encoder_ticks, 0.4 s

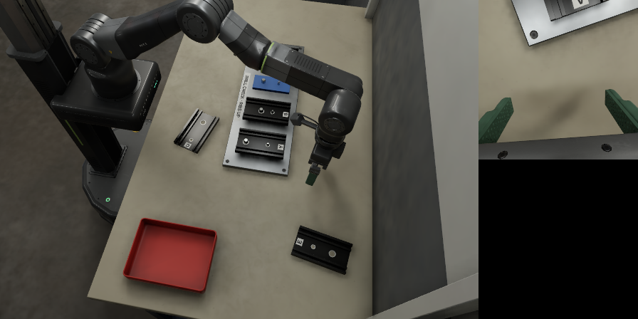R joints 14 66 32 0 84 -1, 741 -236 71, -3 1 -100, 23 97 0, 110. Torso joints 440. Base. Camera 622 -753 929, -9 49 -87, 98 18 0
2207,2797,2407,2050,3006,2037,110,440,0,0,2048

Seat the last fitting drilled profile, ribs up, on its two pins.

2208,2793,2418,2049,2983,2014,110,440,0,0,2048
